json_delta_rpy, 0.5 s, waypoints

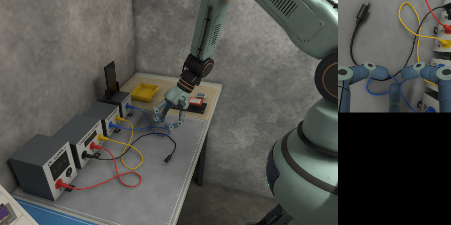R 466 -137 74, 42 39 -82, 90 -27 34, 22, tips 0 -19 133, 16 9 133, -17 10 132. Base. Camera 210 597 625, 25 -80 -54, -95 -30 0

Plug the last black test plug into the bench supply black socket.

{"arm": {"position": {"x": -61.8, "y": 58.0, "z": -21.5}, "rotation": {"roll": 0.6, "pitch": 4.0, "yaw": 32.2}, "thumb": {"thumb_x": 0.0, "thumb_y": 0.5, "thumb_z": 0.1}, "index": {"index_x": 0.2, "index_y": 0.1, "index_z": 0.1}, "middle": {"middle_x": -0.1, "middle_y": 0.5, "middle_z": -0.2}}, "base": {"forward": 0.2, "left": 0.0, "turn_left": 0.0}}
